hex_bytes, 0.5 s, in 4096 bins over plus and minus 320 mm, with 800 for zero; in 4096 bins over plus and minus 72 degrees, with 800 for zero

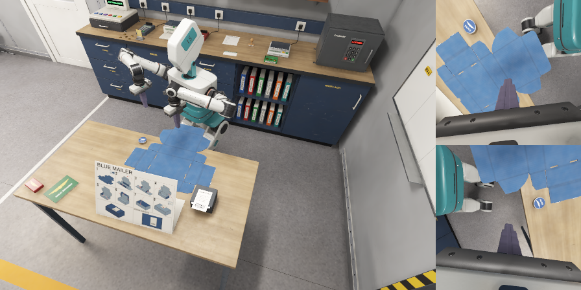R -448 967 1201, 0 100 0, -63 0 -78, 0. L -214 968 1015, 0 100 0, 62 0 78, 0. Base. Camera 1952, 2 75 67, 100 -3 0

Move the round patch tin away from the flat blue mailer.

7FD800800800800800FF3800800800800800800FFF7FF800990
